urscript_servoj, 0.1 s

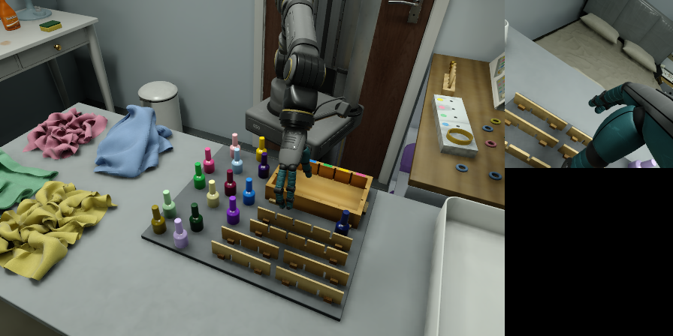R joints -24 23 16 85 -21 36 44, 504 332 975, -5 22 -98, 98 17 -1, 81, tips 13 -10 103, 18 89 104, 3 90 105. Torso joints 472. Base. Camera 948 589 1439, -59 -50 -64, -65 76 1
servoj([-0.4198, 0.4075, 0.2789, 1.4902, -0.3740, 0.6266, 0.7753])
rq_move(0)
set_thumb([0.013, -0.010, 0.103])
set_index([0.018, 0.089, 0.104])
set_middle([0.003, 0.090, 0.105])
set_torso([0.472])
set_base([0.000, 0.000, 0.0000])

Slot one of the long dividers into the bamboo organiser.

servoj([-0.5854, 0.4483, 0.1230, 1.4749, -0.3971, 0.6367, 0.7433])
set_base([0.000, 0.000, -0.0005])
